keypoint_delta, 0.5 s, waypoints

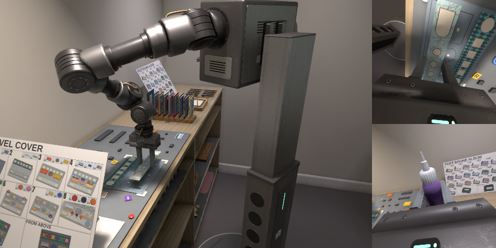R 76 253 1612, -97 14 19, 19 0 98, 32. L -158 546 939, 0 100 0, -96 0 27, 39. Base. Camera 1467, 0 38 93, 100 0 0

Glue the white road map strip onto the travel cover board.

R500500501506500531494500469 L508516484505500499495500501
